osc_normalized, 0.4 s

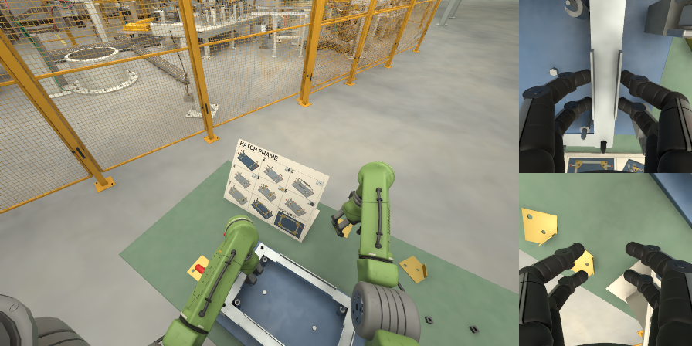R 520 -276 1029, 0 0 -100, -22 98 0, 46, tips 19 -31 147, 18 31 147, -18 31 147, -18 -31 146. L 384 71 939, 0 1 -100, 49 87 1, 28, tips 18 22 146, 18 -22 146, -18 -22 146, -18 22 146. Base. Camera 114 4 1677, 71 5 -70, 6 -100 0

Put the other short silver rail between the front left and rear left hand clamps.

[0.000, 0.000, 0.000, 0.000, 0.000, 0.000, 0.27, 0.000, 0.000, 0.000, 0.000, 0.000, 0.000, 0.000, 0.000, 0.000, 0.000, 0.000, 0.000, 0.000, 0.000, 0.000, 0.000, 0.000, 0.000, 0.43, 0.000, 0.046, 0.005, 0.000, -0.055, 0.008, 0.000, -0.052, 0.008, 0.000, 0.053, 0.008, 0.000, 0.000, 0.000]
